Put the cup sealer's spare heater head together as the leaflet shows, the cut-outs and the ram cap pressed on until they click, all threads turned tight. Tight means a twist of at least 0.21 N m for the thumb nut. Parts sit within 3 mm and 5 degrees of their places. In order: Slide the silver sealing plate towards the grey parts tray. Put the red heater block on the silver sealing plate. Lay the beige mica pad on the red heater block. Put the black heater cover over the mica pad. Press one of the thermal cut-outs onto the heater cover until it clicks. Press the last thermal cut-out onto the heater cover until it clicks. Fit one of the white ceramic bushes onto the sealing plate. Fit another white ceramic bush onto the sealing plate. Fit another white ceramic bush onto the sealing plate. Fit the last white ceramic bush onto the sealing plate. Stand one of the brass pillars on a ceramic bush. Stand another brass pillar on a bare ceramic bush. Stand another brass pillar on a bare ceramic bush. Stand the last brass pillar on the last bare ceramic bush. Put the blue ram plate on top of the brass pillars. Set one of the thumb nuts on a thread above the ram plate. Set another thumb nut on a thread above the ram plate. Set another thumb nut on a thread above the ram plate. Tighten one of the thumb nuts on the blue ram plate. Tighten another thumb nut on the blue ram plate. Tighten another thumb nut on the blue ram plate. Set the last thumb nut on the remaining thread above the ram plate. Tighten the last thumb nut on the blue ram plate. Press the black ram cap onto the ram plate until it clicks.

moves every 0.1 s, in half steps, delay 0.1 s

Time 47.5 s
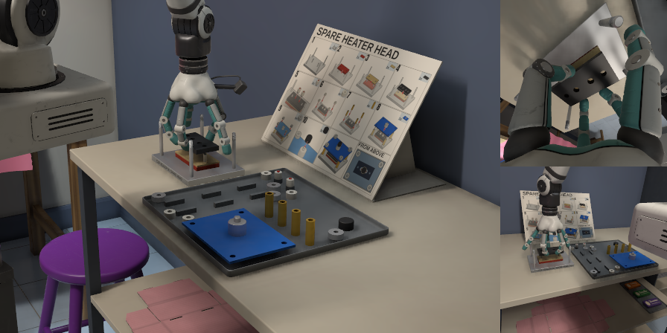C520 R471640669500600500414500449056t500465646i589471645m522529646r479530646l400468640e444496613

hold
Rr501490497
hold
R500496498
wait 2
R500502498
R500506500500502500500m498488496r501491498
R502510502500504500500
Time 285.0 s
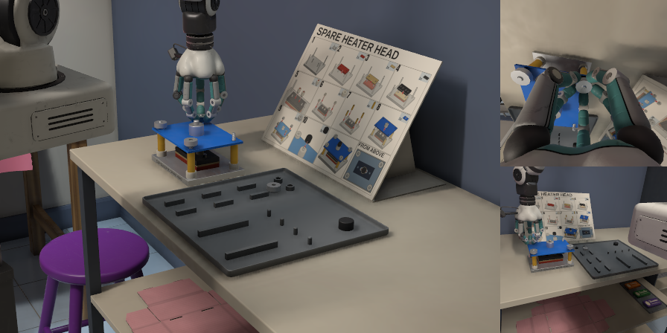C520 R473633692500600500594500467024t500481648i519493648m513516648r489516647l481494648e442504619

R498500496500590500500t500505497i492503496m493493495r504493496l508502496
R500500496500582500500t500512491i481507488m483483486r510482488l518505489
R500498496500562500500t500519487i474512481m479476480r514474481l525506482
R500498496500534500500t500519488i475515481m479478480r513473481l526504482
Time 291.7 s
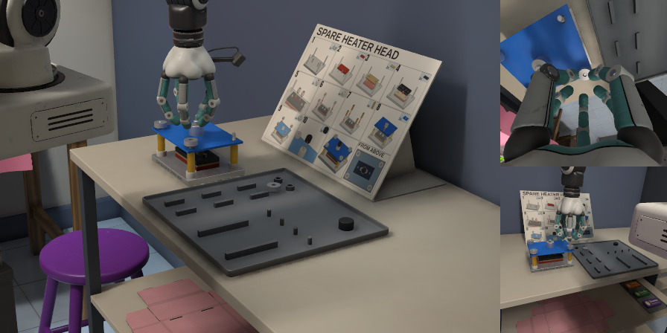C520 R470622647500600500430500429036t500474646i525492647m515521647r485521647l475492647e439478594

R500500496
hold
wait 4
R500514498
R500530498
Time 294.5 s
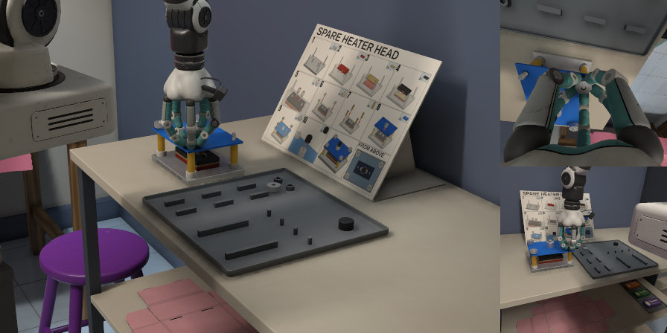C520 R470633647500600500409500542022t500481646i517494646m511515646r490516646l482495646e443484600

R500496498500608500500l515503492
R500496498500608500500
R500496498500608500500
R500496496500608502500r507485492
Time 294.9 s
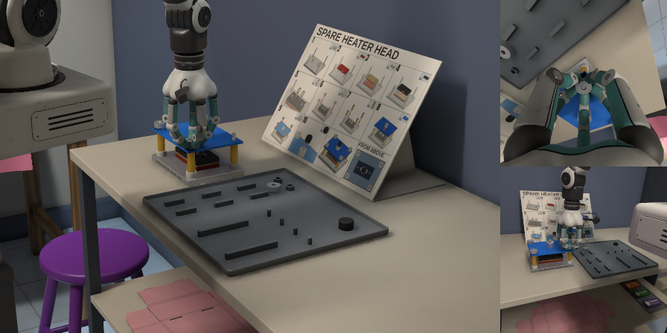C520 R470633647500600500467500594022t500481646i517494646m511515646r490516647l482495646e442484600

R500496496500608502500
R500496496500608500500
R498496496500608500500
R498496496500608500500
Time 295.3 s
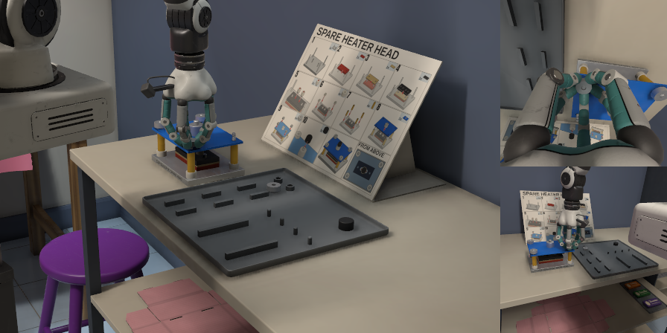C520 R470633647500600500545500589022t500481646i517494646m511515646r489516647l482495646e442484600

R500496496500608500500
R500496496500608500500
R500496496500608500500
R500496496500608500500
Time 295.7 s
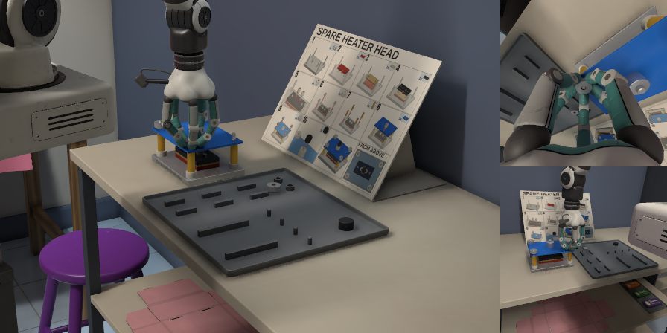C520 R470633647500600500595500530022t500481646i517494646m511515646r489516647l483494646e442484600

R498496496502608500500
R498496496502608500500m492488493r507485491
R498496496500608500500
R498496496500608500500
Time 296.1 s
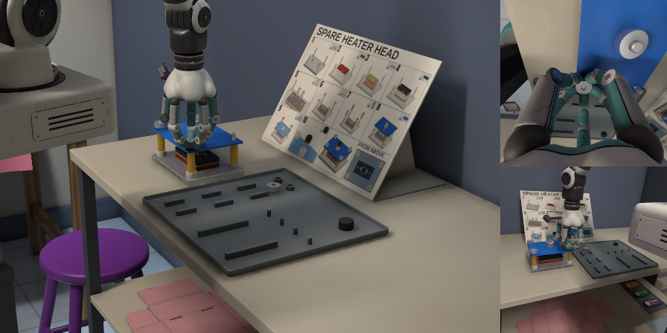C520 R470633647500600500588500452022t500481646i517494646m511515646r489516647l483494646e442484600

R498496496500608500500
R498496496500608500500
R498496496500608500500
R498496496500608500500
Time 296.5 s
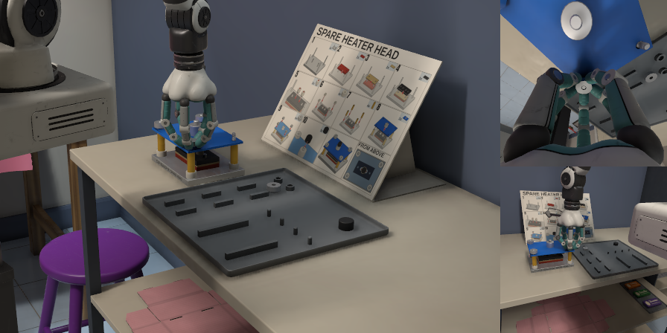C520 R470633647500600500527500404022t500481646i518494646m511515646r489516647l483494646e442484600

R498496496500602502500
R498496496500564500500
R498496496500524500500i486507491r506485491l514505492
hold
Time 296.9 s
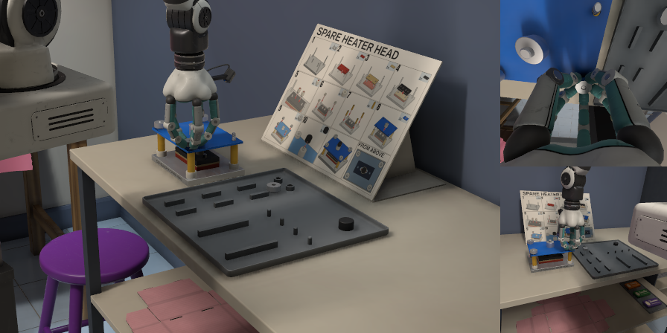C520 R470633647500600500469500405022t500481646i517494647m511515646r489515646l483494646e442484600

hold
R498496496500496500500t500508496i489505494m494491495r504489494l511504494
R498496496500492500500t500503498i496502498m498497498r502496498l504501498
R498496496500474500500t500499500i500499500m501500500r500501500l499500500
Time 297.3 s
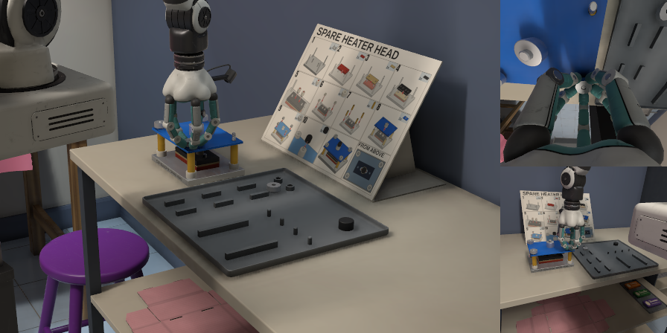C520 R470633647500600500470500405022t500480646i518494646m511515646r489515646l483494646e442484600

R498496496500452500500i501500500
R498496496500424500500m501500500r500501500
R500498496500404500500t500500499i500500499m500501500r499501500l499500500
R500498498500394500500t500497499i501498499m502502499r498503500l497500499
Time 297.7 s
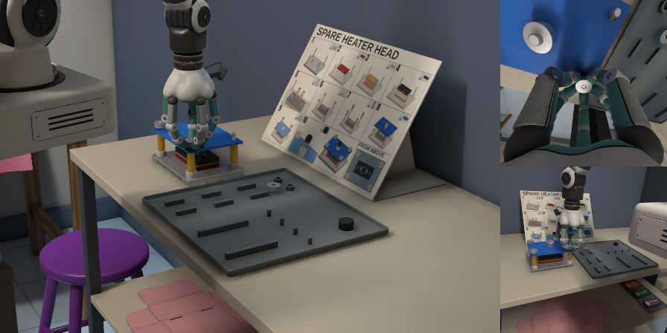C520 R470633647500600500512500401026t500479647i521494647m513517647r489516647l481493647e442484600

R500498498500392500500t500495500i504497499m503504499r497504500l494499500
R500498498500390500500l495499500
R500498498500390500500t500498500i503499500m501502500r498502500
R500498498500392500500
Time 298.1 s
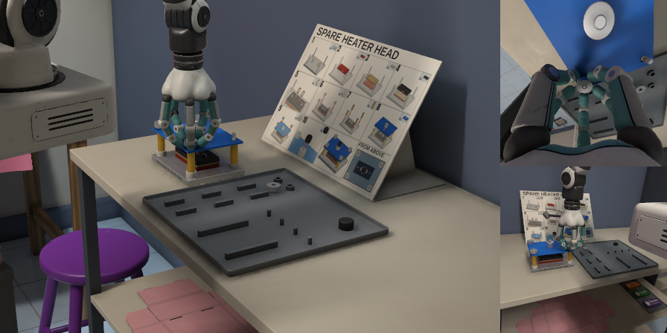C520 R470633647500600500580500440034t500474647i524492646m515520646r486520647l476493646e442484600

R500498498500392500500i500501500
R500498496500392500500
R500498496500392500500
R500498498500392500500
